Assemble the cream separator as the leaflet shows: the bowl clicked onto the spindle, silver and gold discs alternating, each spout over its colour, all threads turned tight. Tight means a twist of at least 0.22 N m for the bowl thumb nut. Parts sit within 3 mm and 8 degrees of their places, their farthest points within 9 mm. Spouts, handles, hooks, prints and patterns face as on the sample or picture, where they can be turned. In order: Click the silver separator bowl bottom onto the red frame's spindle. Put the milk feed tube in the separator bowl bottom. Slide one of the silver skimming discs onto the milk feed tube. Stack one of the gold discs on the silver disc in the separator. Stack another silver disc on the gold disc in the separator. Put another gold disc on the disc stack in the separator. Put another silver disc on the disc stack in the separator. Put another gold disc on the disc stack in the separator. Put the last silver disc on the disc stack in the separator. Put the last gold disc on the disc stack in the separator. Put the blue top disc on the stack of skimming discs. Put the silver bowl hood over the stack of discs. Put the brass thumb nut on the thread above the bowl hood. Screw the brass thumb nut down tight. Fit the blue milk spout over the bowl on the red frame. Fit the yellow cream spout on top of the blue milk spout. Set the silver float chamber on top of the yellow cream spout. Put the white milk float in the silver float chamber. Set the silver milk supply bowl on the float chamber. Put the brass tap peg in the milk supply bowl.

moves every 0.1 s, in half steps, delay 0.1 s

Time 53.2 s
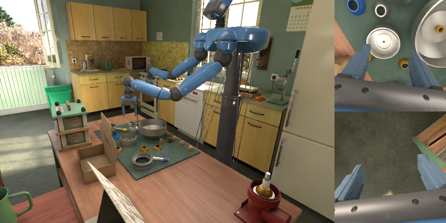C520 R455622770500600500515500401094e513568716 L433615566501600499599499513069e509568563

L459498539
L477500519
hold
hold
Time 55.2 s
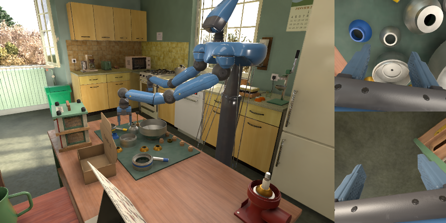C520 R455646770500600500515500401094e513590716 L425638574500600500599500513069e505582566

R502542498e500544500 L500542500e500544500
R502542500e500542500 L500542500e500544498
R500540500e500542500 L500540500e500544498
R500534500e500542500 L500534500e500544500
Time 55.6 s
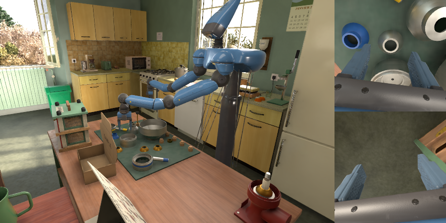C520 R455656770500600500515500401094e513600716 L425648574500600500599500513069e505592566

R500522500e500532500 L500522500e500534500
hold
hold
hold
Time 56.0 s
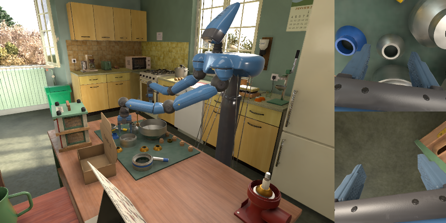C520 R454661770500600500515500401094e513606716 L425653574500600500599500513069e504598566

hold
hold
L502520498
L504536499
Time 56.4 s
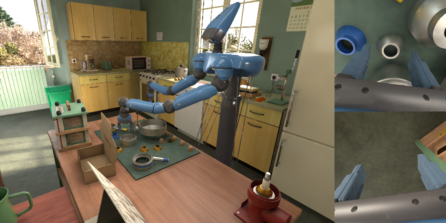C520 R455661770500600500515500401094e513606716 L425654574500600500599500513069e505599566

L502540498
L500532500
L500518500
hold
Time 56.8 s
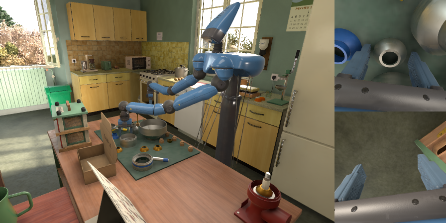C520 R455661770500600500515500401094e513606716 L426662574500600500599500513069e505599566

hold
L500502500500500500481
hold
hold
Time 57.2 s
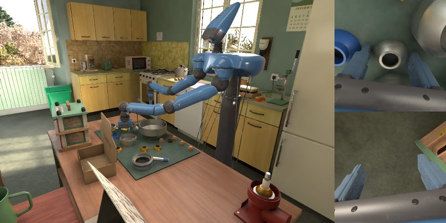C520 R455661770500600500515500401094e513606716 L425662574500600500599500513059e505599566

hold
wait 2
R500496500 L500498500
R500488500e500488500 L500490500e502490500
R500474500e500472500 L500474500e502474498
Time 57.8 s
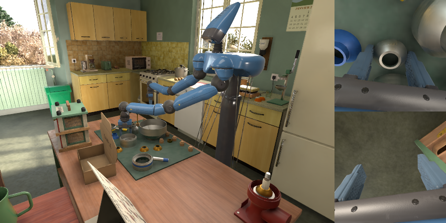C520 R455661770500600500515500401094e513606716 L425662574500600500599500513058e505599566

R500460500e500462500 L502460498e500464498
R502452498e500460500 L502450498e502462498
R502450498e500460500 L502448500e500462500
R500456500e500460500 L500456500e500460500
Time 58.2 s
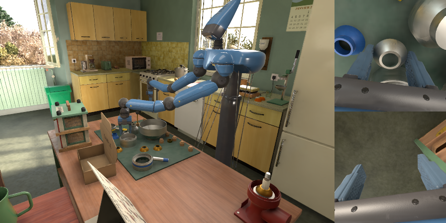C520 R455651770500600500515500401094e513597716 L426652574500600500599500513058e505590566

R500460500e500460500 L500462500e500462500
R500462500e500460500 L500462500e500460500
R500462500e500460500 L500460500e500460500
R502460500e500460500 L500460500e500462500
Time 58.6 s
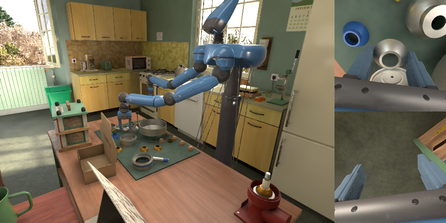C520 R455643770500600500515500401094e513590716 L425644574500600500599500513058e505583566

R502460500e500462500 L500462500e500462500
R500464500e500462500 L500464500e500462500
R500466500e500462500 L500464500e500464500
R500464500e500462500 L500462500e500464500
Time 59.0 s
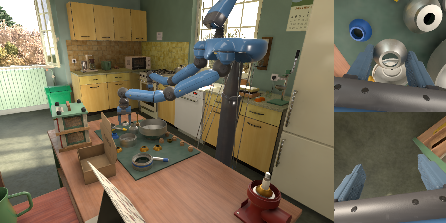C520 R455635770500600500515500401094e513581716 L425635574500600500599500513058e505574566

R500462500e500462500 L502462500e500464500
R500468500e500462500 L502468500e500462500
R502480498e500470498 L500482500e500468500
R502494498 L500494500
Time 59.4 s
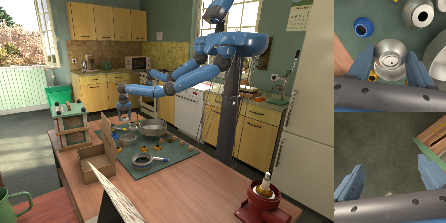C520 R454627771500600500515500401094e513573716 L426628574500600500599500513058e505566566

hold
hold
hold
hold
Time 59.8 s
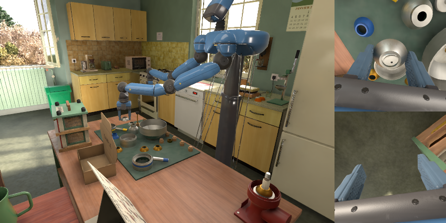C520 R455626770500600500515500401094e513572716 L425627574500600500599500513058e505564566

L508482487
L518470470
L535476446
L548486425
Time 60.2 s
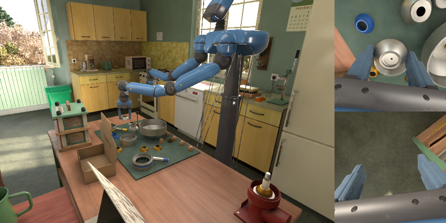C520 R455626770500600500515500401094e513572716 L427624571500600500599500513058e507568565

L555490414
L558492411
L560494411500500502500
L559492413499500506500
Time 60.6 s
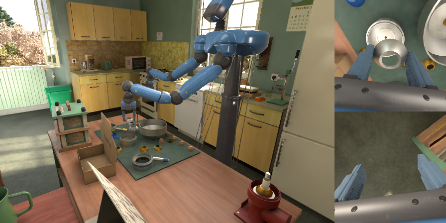C520 R455626770500600500515500401094e513572716 L439621553499600500599501513058e517581556

L557492413497502512500
L557492413496502518500
L559492413494500517500
L559492415492500513500
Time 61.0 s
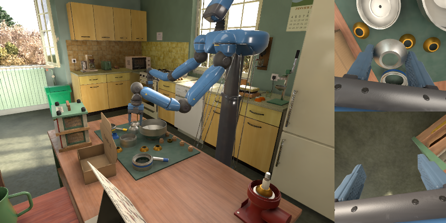C520 R455626770500600500515500401094e513572716 L451619533490599499599510512058e530592548

L559492415493500511500
L561492417493500509500
L565492418491500507500
L565492418489500505500
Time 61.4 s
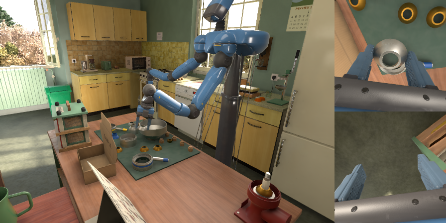C520 R455626770500600500515500401094e513572716 L467617512479598492597521511058e545600542

L567492418489500505500
L569492418492500503500
L569492420492500501500
L571492420490498499500
